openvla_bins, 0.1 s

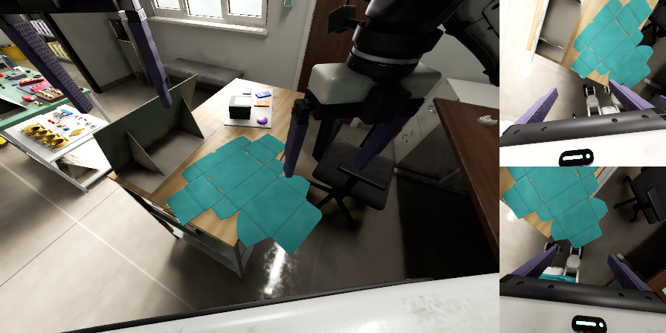R 140 -2 310, 0 65 76, 99 -9 8, 128. L -219 -114 293, 0 65 76, 99 -9 8, 128. Base. Head -7 50. Camera 1332, 0 -65 -76

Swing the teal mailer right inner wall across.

128 128 128 128 128 128 255 128 128 128 128 128 128 255 128 128 132 128 128
